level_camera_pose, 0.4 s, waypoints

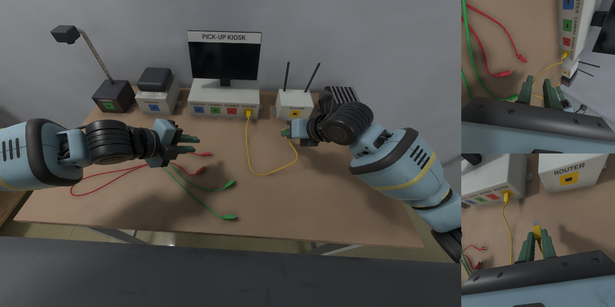R 183 441 387, -31 77 55, 95 25 18, 15. L -108 409 317, 59 65 48, 47 -76 44, 22. Base. Head 3 55. Camera 517, 0 82 57, 100 0 0
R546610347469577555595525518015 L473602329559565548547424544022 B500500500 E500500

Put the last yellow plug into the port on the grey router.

R556614358496567574600505500000 L470602329555565553570430513022
